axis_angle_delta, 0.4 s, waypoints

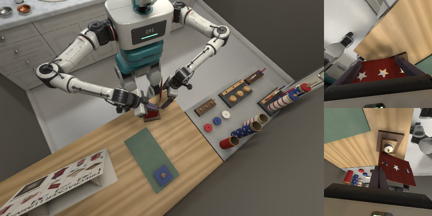R 480 -129 1011, 17 62 -77, -96 28 2, 2. L 399 -25 918, -13 -25 -96, 86 -50 1, 128. Base. Camera 750 -334 1762, -31 29 -91, 49 86 10

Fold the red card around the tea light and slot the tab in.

right position: 0.0 0.0 0.0; rotation: 0.51 -0.26 -0.82 0.4; gripper: 0.0
left position: -2.8 -4.8 0.0; rotation: -0.16 0.05 0.99 35.5
